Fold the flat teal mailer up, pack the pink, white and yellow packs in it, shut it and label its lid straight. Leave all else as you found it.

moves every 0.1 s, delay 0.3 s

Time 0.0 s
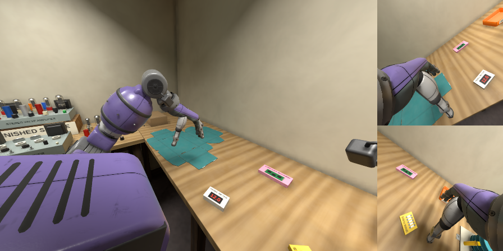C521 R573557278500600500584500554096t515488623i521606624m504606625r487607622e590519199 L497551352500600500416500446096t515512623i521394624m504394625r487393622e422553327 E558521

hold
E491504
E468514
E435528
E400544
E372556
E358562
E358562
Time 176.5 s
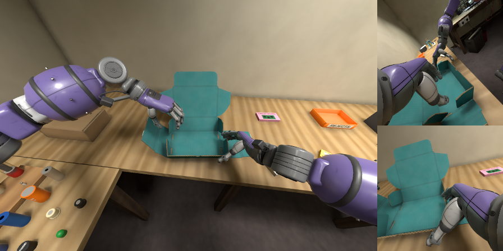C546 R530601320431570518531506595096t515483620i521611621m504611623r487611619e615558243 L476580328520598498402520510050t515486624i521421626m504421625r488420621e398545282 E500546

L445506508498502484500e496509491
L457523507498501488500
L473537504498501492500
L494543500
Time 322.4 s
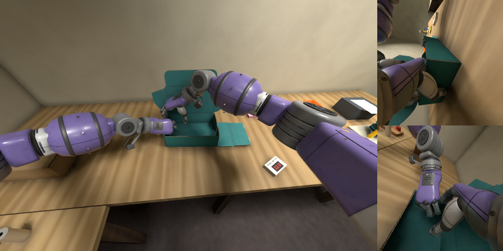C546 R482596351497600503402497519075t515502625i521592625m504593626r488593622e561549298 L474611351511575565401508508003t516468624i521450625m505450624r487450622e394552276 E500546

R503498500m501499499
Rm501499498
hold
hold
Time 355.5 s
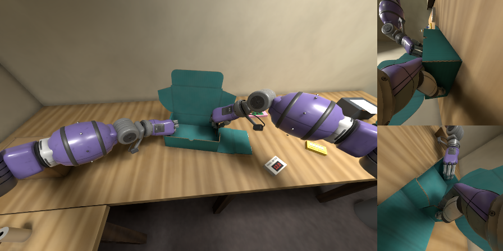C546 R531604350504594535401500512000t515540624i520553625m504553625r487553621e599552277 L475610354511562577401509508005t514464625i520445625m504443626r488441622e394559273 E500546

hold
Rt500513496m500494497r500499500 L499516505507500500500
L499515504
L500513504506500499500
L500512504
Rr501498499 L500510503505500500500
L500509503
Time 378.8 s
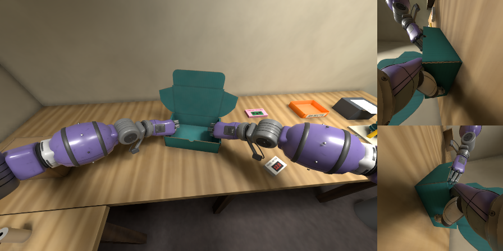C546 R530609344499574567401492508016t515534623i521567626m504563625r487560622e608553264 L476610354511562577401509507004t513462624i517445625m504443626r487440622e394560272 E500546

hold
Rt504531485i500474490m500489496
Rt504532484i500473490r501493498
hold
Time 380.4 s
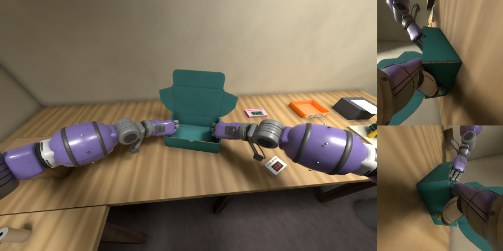C546 R531609344500574567401493509003t516539622i521558625m504558623r488558622e608553264 L476610354511562577401509508004t513462624i517445625m504443626r487440622e394560272 E500546

Rt502523490m500496498
Rt502522490i500489495
Ri499489496
R499502501501500500500t501518493i499492497m500497499r500495498 Lt506469486i503515494m500510495r500504499
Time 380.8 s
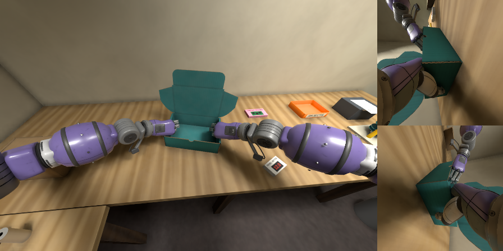C546 R531609344500574567401492509004t515539622i521557625m504558624r488558622e608553264 L476610354511562577401508507004t513462624i517445625m504443626r487440622e394559272 E500546

R499502500505500499500t501515494i499493498m500498499 Lt505473489i503513495m500509496
R499502499508500499500t501513495i500494498 Lt504476490i502511495m500508496
R500503499510500499500t501512496i500495499m500499500 L497508502t504478491i500510496
R500503500509501499500t501511496i500496499 L497507502504500500500t503479492i500509497m500507497
R500505501506501499500 L498506502t503480493r501503499
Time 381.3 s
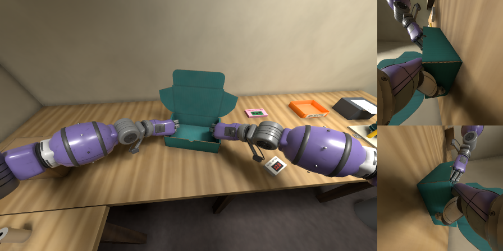C546 R531609344501570572401493508005t515538622i520557625m504558624r487558622e608556262 L476610354511562578401509507004t514463625i521445625m504442626r487440622e394560272 E500546

R500507501504500499500t500511496r500496498 L498505502503500499500t503481493i499508497
R501509502504499498500t500510497i500497499 L499504502502500499500
R501511502505499498500m500499500 Lt503482493m501506497
R501512503t501510497i500494498r501498499 Lt503482494i500507497
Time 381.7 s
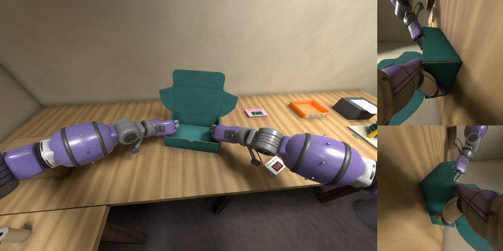C546 R531609344502565576401493509005t515537623i521557625m504558624r487557622e608559259 L476609354512562578401509508005t514463625i521445625m503442626r488440622e394559272 E500546

R501513503505500499500t501510497
hold
Rt501510497
hold
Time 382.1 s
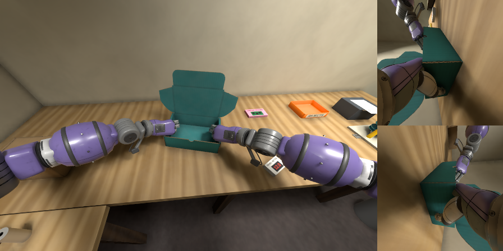C546 R531609344502564577401493509006t515537623i521556625m504558624r488557621e608560260 L476610354512562578401509508005t514464625i521445625m504443626r488440622e394559273 E500546

hold
R501509502504499498500 L499503501502500500500
R501507501503500499500 L499502501
R501504501502500500500
R501501500501500500500 L500501501
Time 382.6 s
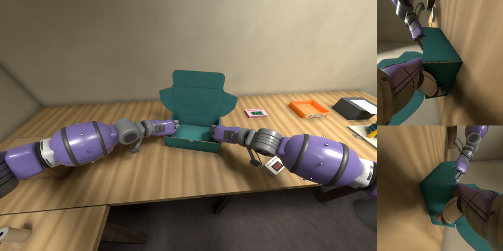C546 R531609344502564576401493509006t515536623i521556625m504558624r488557621e608560259 L476610354512562578401509508005t514464625i521445625m504443626r488440622e394559273 E500546

R503501500501498500500m500500499r500498499 L503501497501499499500
R505501500502497500500t502509497 L505501494501497499500
R508501500502496500500 L508501490502496499500
R510501499502495500500 L509501489502495500500
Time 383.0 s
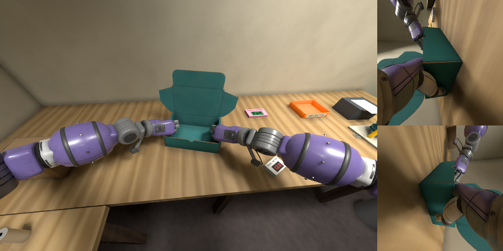C546 R531609343502566575401493509006t515537623i521557625m504558624r488558621e608559259 L476609353511562578401509508005t514464625i521445625m504443626r488440622e394559272 E500546

R511502499502494500500 L510501489502495500500
R510502499501495500500 L510502490501495500500
R510502499500495500500 L510502489501495499500
R510502499501495500500t501509497 L509502489501495499500i499506498m500505498r499502499
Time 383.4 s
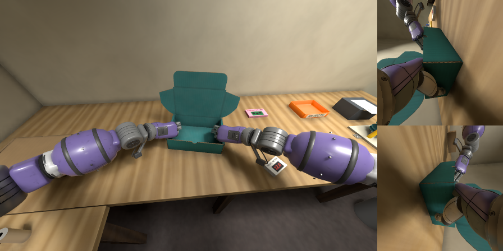C546 R534609343498565576400493503006t515537623i521556625m504558624r488558621e610555259 L479609350507562578400509502005t514464625i521445625m504443626r488441622e395567267 E500546

R510502500501495500500r500499500 L509501489502495500500
R509502500501496500500 L508501491502496500500
R507502500 L506501495
Rt501510497i499493497m500498500r500497499
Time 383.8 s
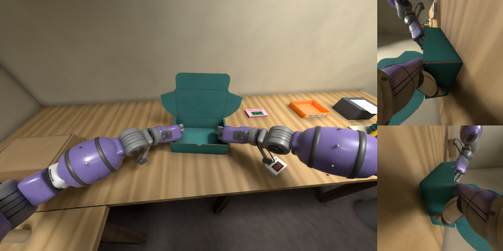C546 R538609342492565576400493496006t515536623i521556625m504558624r488558621e612543263 L482609345501562579401509495005t514464625i521445625m504443626r487440622e399576262 E500546

R502502501 L502501500501499500500
L501501500
Ri500494498
Rt501508498i500495499m500499500r500498499 Lt503486495i500505498m500504498r501501500
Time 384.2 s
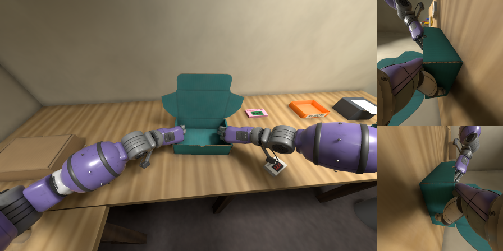C546 R539609342491565575400493494005t515537623i521556625m504558624r487558622e612539264 L483609344500562579401509493005t514464625i521445625m504443626r487440622e400578261 E500546

R501501501500500500500t500503499i500498499r500499500 L500501501t501495499i500502500m500501500r500501500
R500499500499500500500t500499500i499500500m500501500r500501500 L499501501501501500500t500501500i500499500m500499500r500499500
R498491499496499500500t500499500i500501500r500501500 L499497500500504500500t500501500i500499500m500499500
R498483497494499500500t500498500i500502500m500502500r500502500 L498494500498507501500t500501500i500498500m500498500r500498500
R499484498t500498500i500503500m500503500r500503500 L498495500498506501500t500502500i500497500m500497500r500497500
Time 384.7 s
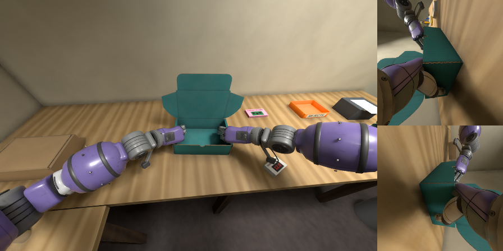C546 R539609342491565575400493494006t515536623i521557625m504558624r487558622e612538264 L483609344500562579401509492006t514464625i521445625m504442626r487440622e400579261 E500546

R500494498498500499500t500495500i500507500m500506500r500507500 L498498500t500505499i500494500m500495500r500494500
Rt500491500i500510500m500509500r500510500e501504497 Lt501508499i500491500m500492499r500491500
Rt500492501i500509500m500508501r500509500 Lt501506499m500494499r500495500
Lr500499500
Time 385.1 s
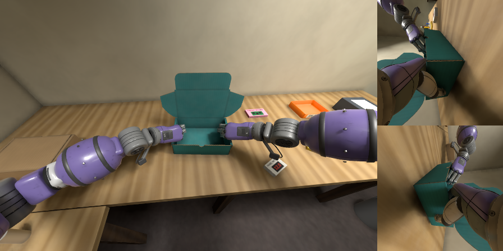C546 R539604341491570571400493494011t515533623i521559625m504560624r487560622e610528267 L483608343505564577400508499011t514467625i521442625m504440626r487438622e397573263 E500546

hold
Rt501499500m500501500
Re501502498 L500500500
hold
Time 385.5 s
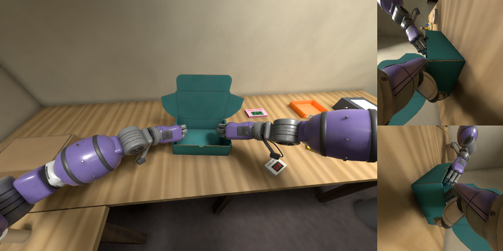C546 R539604341491570571400493494030t514525624i521569625m504569625r487570622e611529267 L483608343505564577400508500026t515474624i521433625m504433625r487431622e397573264 E500546

hold
Re500501499
hold
Re501504498
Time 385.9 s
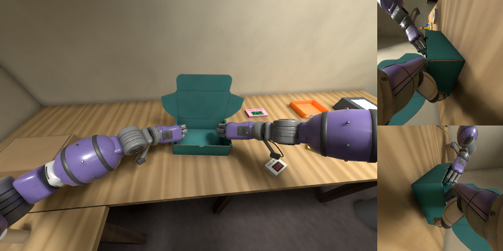C546 R539604341491570571400493494031t515524624i521570625m504570625r487571622e611529266 L483607343505564577400508500026t515474624i521433625m504432625r487432622e397573264 E500546

Re501505498
Re502505497
Re502506497
Re502507496
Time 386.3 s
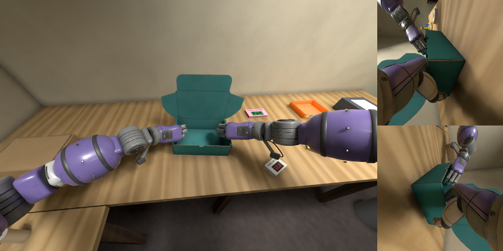C546 R539604341491570571400493494031t515524624i521570625m504570625r487571622e611530266 L483608343505564577400508500026t515474624i521433625m504432625r487432622e397573264 E500546

Re503508495
Re503510494
R500498500497500500500e498493503 L500498500499502500500t500503500i500497500m500497500r500497500
R500491498491501500500e493475509 L499492498494506501500
R499483497484501499500t500498500i500502500m500502500r500502500e487458514 L497485497489508501500i500497500
R499479497481502498500e499488501 L498479496485505501500e493477512
R501483496480502498500e502501498 L499481494482502502500t501502500i500498500m500498500r500498500e499476517
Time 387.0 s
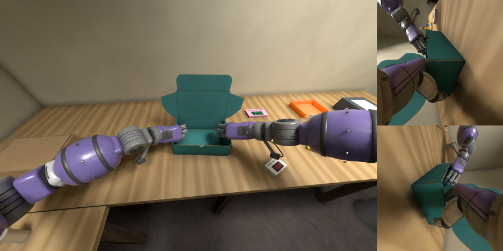C546 R539604341491571570400493494031t515524624i521570625m504570625r487571622e611529267 L483607343506564576400508501028t515475624i521432625m504432625r487431622e397572264 E500546

R505484498478503497500t500499500e501504500 L502478494481500502500i500498500e502475519
R508486501477504496500 L500481496481499502500
R502487500478502498500 L500484497480499501500t500501500
R499487499480500500500 L499486498481499501500
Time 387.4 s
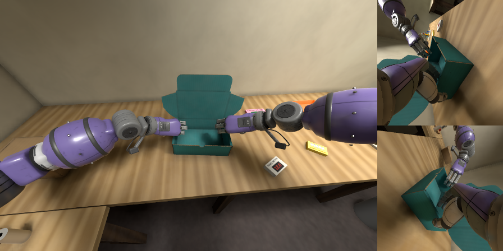C546 R537597338490584554401491494035t515522624i521572625m504572625r487573622e609521269 L482601341510578562400507507033t515477624i521429625m504429625r487428622e395562271 E500546

R499488499481500500500 L500488499481500501500
R500489499481500500500 L501488499481500501500
R500490500483500499500 L501488499481500501500
R500492499486500500500 L500489499481500501500
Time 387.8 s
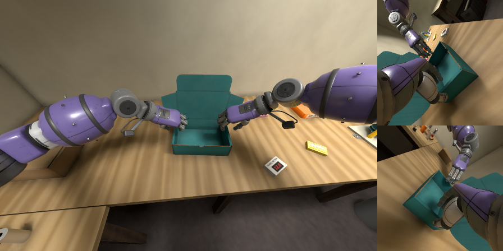C546 R539592337495596526400494500035t515522624i521572625m504572625r487573622e606519273 L482595338507592540400506504036t515479624i521428625m504428625r487427622e397554277 E500546

R499495500492500500500 L500489499483500500500
L500491499487500500500
R500500500 L500496499493499500500
hold
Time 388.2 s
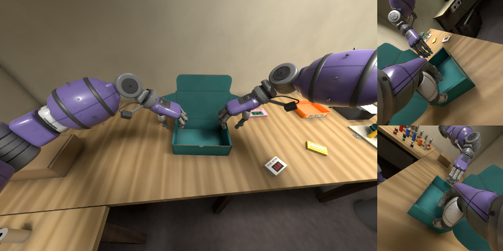C546 R539588336495600502400495501035t515522624i521572625m504572625r487573622e600517278 L482590337506599513400505502036t515479624i521428625m504428625r487427622e403551284 E500546

hold
hold
hold
hold
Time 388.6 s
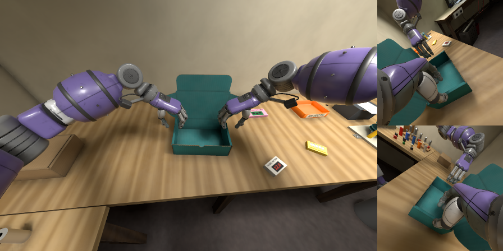C546 R539588336495600499400495501035t515522624i521572625m504572625r487573622e600517279 L482588336506600501400506501036t515479624i521428625m504428625r487427622e405550286 E500546

R500499499
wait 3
R504499492500505499500
R508498484500510499500
R512497476500514499500e525500472
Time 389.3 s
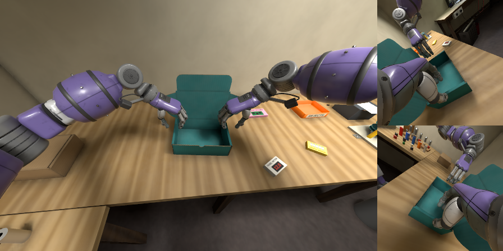C546 R539588335495600500400495501035t515522624i521572625m504572625r487573622e600517279 L482588336506600502400506501036t515479624i521428625m504428625r487427622e405550286 E500546

R515496474499516498500e528505465
R522492476499518498500e529509460
R530486482500517498500e526508458
R539482490500514499500e520506461
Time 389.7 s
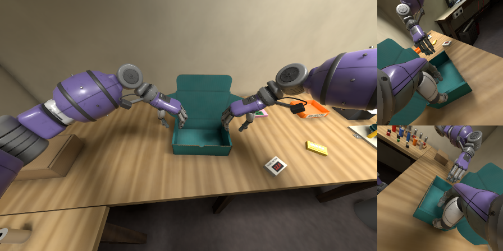C546 R541587330496600500401496513035t515522624i521572625m504572625r487573622e605516272 L482588336506600502400506501036t515479624i521428625m504428625r487427622e405550286 E500546

R544478498499511499500
R545478502499510499500
R543478504499509499500 L500499501
R537482503499507499500
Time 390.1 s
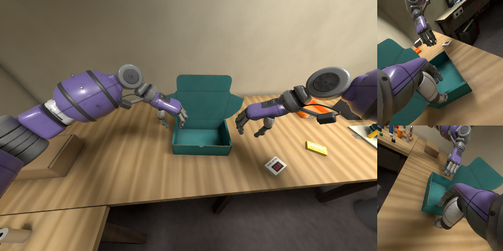C546 R553582323499600501406498535035t515522624i521572625m504572625r487573622e616519256 L482588336506600502400506501036t515479624i521428625m504428625r487427622e405550286 E500546

R528486503499505499500
R516492501500503499500
hold
hold
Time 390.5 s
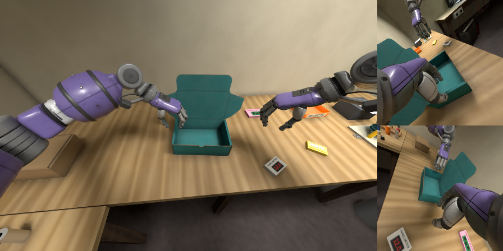C546 R570573323499600500412499547035t515522624i521572625m504572625r487573622e619520246 L482588336506600502400506501036t515479624i521428625m504428625r487427622e405550286 E500546

hold
hold
hold
R498499501
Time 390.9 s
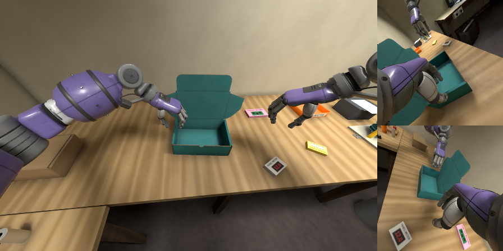C546 R574571324500600500413500549035t515522624i521572625m504572625r487573622e620521245 L482588336506600502400506501036t515479624i521428625m504428625r487427622e405550286 E500546

R495498502502498502500
R489496504504496505500
R484494505506495508500
R478491507509493510500
R474488509512493512500
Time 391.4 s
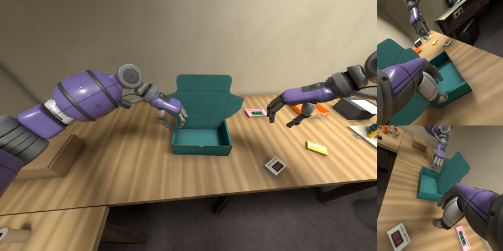C546 R573571324498600502412498548035t515522624i521572625m504572625r487573622e620521245 L482588336506600502400506501036t515479624i521428625m504428625r487427622e405550286 E500546

R470484512514493514500
R468480514516494516500
R468477517518495517500
R470475519520498517500
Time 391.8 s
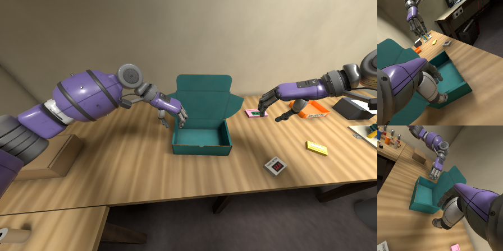C546 R563566328483598514410479538035t515522624i521572625m504572625r487573622e620522246 L482588336506600502400506501036t515479624i521428625m504428625r487427622e405550286 E500546

R474473522521502517500
R479473525521506516500
R486475527519510514500
R493479528518514511500
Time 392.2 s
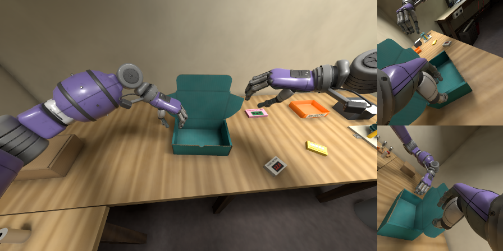C546 R549556336461584537416451524035t515522624i521572625m504572625r487573622e619523248 L482588336506600502400506501036t515479624i521428625m504428625r487427622e405550286 E500546

R500485528515517507500e499508504
R505494527512519503500e498508505
R508503524507519498500e498509505
R511513519502519493500e498510503
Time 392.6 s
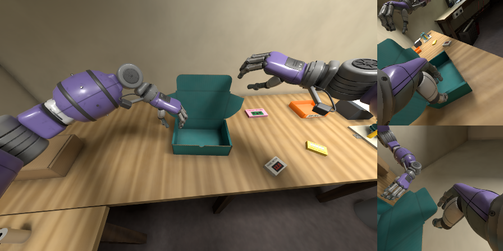C546 R544546348455564563430431520035t515522624i521572625m504572625r487573622e619527250 L482588336506600502400506501036t515479624i521428625m504428625r487427622e405550286 E500546

R513522513498517489500e498510504
R512532505493514485500e499511502
R509540497489509483500e499511502
R507544488485505481500e499512501
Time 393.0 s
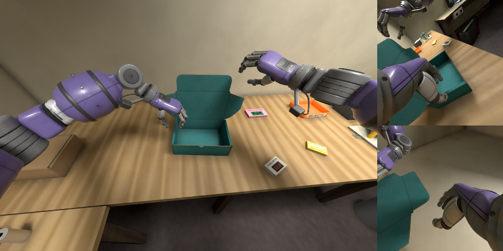C546 R549548358477560577434432533035t515522624i521572625m504572625r487573622e618530252 L482588336506600502400506501036t515479624i521428625m504428625r487427622e405550286 E500546

R507545481481501481500e499512500
R511540476479498483500e499511499
R519532475476498487500e500510497
R527522476475500492500i501500500e501509495
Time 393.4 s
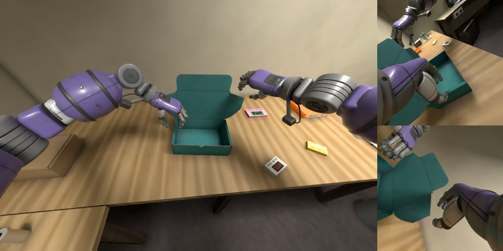C546 R553565355502575566425457550035t515522624i521572625m504572625r487573622e617535253 L482588336506600502400506501036t515479624i521428625m504428625r487427622e405550286 E500546

R530509478477501497500e501506495
R529501478479501500500e501505495
R523496478481499502500e501504495
R519494477483497504500e501503495
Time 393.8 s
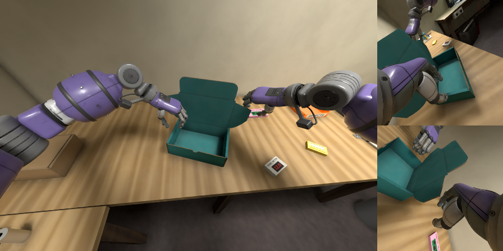C546 R562577344513591539420487558036t515522624i521572625m504572625r487573622e617539252 L482588336506600502400506501036t515479624i521428625m504428625r487427622e405550286 E500546

R514492478486496505500e501503495
R511491479488495505500e501503496
R509490481490494504500e501502497
R506492484492495504500e501501497
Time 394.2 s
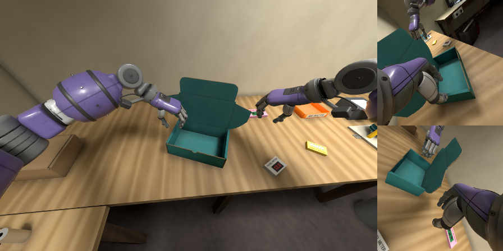C546 R572576333508599513418499557036t515522624i521573625m504572625r487573622e618541249 L482588336506600502400506501036t515479624i521428625m504428625r487427622e405550286 E500546

R504493487494496504500e500502498
R503495491496497503500
R502497495498498501500
R501499498499499500500
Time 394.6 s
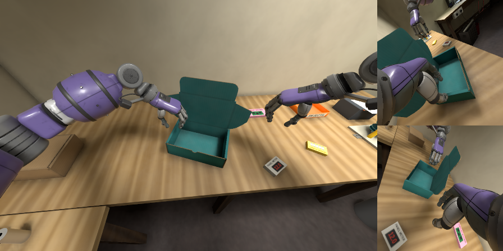C546 R574572326502600503414500551036t515522624i521573625m504572625r487573622e619541247 L482588336506600502400506501036t515479624i521428625m504428625r487427622e405550286 E500546

hold
hold
L499500500
L497500499 B501497500
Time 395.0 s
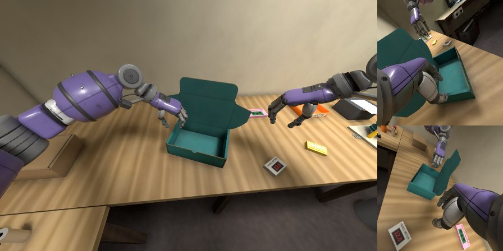C546 R575572324500600500413500549036t515522624i521573625m504572625r487573622e619542247 L482588336506600502400506501036t515479624i521428625m504428625r487427622e405550286 E500546

L494500497 B503494500
L492501496 B504491500
L491501496 B505489500
L488500495 B505488500
L487499494 B506487501
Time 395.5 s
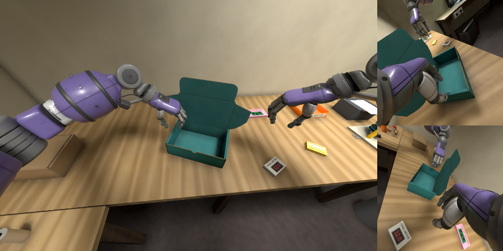C546 R575571324500600500413500549036t515522624i521573625m504572625r487573622e619542247 L481588336506600502400506501036t515479624i521428625m504428625r487427622e405550286 E500546

L487500494 B506486501
L487501494e490496493 B506486500
L490500495499501501500 B505488500
L490499496 B504490500
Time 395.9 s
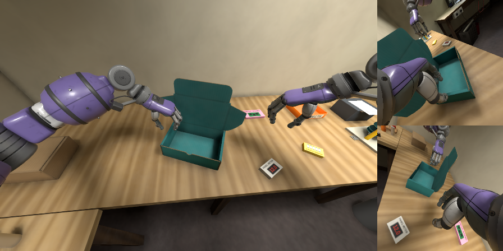C546 R575572324500600500413500549036t515522624i521573625m504572625r487573622e619542247 L476588334506600502400506501036t515479624i521428625m504428625r487427622e401550282 E500546

L492500497500500500500 B503493500
L494501498 B502495500
hold
hold
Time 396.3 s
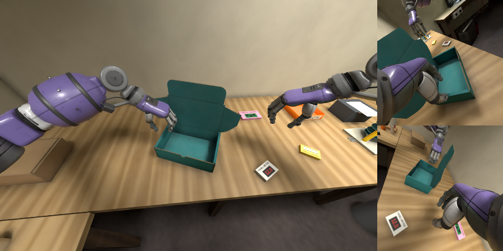C546 R574572324500600500413500549036t515522624i521573625m504572625r487573622e618542247 L472588332505600501400505502036t515479624i521428625m504428625r487427622e397549280 E500546

hold
L503500498502500500500t500504500i500496500m500496500r501496500
L507500496503500500500t500509500i500491500m500491500r501491500
L509500494504499500500t500514500i500486500m500486500r500486500
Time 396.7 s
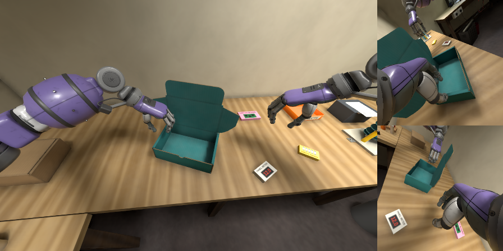C546 R575572324500600500413500549036t515522624i521573625m504572625r487573622e618542247 L470588331505600501400505501036t515479624i521428625m504428625r487427622e396549279 E500546

L510500493505499501500t500517500i500484500m500484500r500484500
L511500492506499501500t500518500i500483500m500483500r500483499
L513500491506500500500t500517499i500483499m500483500r500486499
L515500490506499500500t500513499i500488499m500486500r500489500
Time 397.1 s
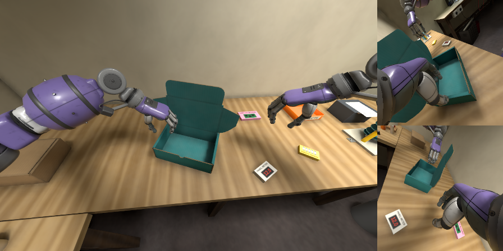C546 R575572324500600500413500549036t515522624i521573625m504572625r487573622e619542247 L472588330505600505400505501054t515487624i521419625m504419625r488418622e395549278 E500546

L516500490507499501500i500493499r500493500
L516500490508499501500r500495500
L516500490507500500500
L516500490507499500500
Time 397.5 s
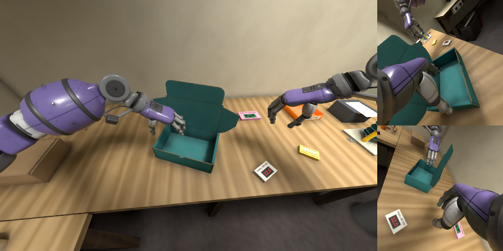C546 R575572324500600500413500549036t515522624i521573625m504572625r487573622e619542247 L478588327504599513400504500096t515509624i521396625m504397626r488398622e395550277 E500546

L516500490507499500500
L516503491508499501500
L515507493507500501500
L513513497505500500500
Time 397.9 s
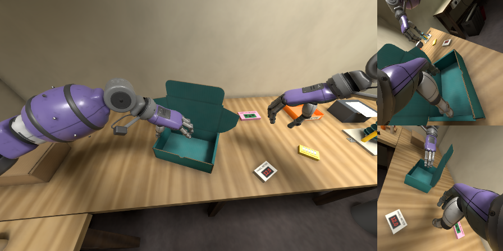C546 R575572324500600500413500549036t515522624i521573625m504572625r487573622e619542247 L484588323503597524400503499096t515512623i521396625m504394626r487393622e395551278 E500546

L508517501503500500500
L504520505
L503520506e504506501
L503520507
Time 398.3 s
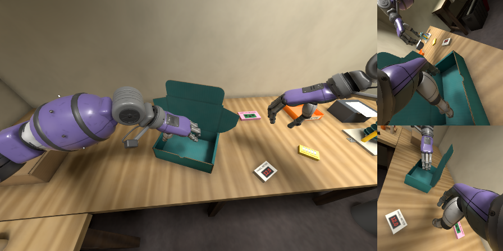C546 R575572324500600500413500549036t515522624i521573625m504572625r487573622e619542247 L490591321502594533400503499096t515512623i521396625m504394626r487393622e397553278 E500546

L502519507
L501519507
L502519506
L502516505
